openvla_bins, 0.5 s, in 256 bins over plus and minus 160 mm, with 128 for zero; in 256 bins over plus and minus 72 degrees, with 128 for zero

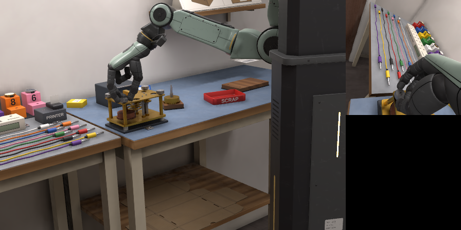R -139 -57 1594, 4 96 29, -100 5 -3, 9, tips 19 45 147, 31 83 150, 7 65 147, -13 52 67. Base. Camera 510, -4 -96 -29

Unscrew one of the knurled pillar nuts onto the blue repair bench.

127 115 124 129 160 137 81 129 115 129 128 137 128 129 143 130 128 128 132 128 128 128
